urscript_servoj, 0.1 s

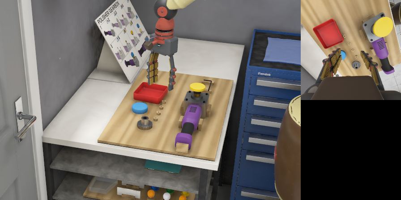R joints 6 19 24 87 0 49 113, 634 -65 135, 1 0 -100, -87 49 -1, 70. Torso joints 257. Base. Camera 385 1549 943, 15 -87 -48, -98 -19 2
servoj([0.1094, 0.3360, 0.4205, 1.5227, 0.0027, 0.8479, 1.9715])
rq_move(120)
set_torso([0.257])
set_base([0.000, 0.000, 0.0000])

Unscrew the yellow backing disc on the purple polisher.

servoj([0.1346, 0.2055, 0.4431, 1.6494, -0.0028, 0.8422, 2.3412])
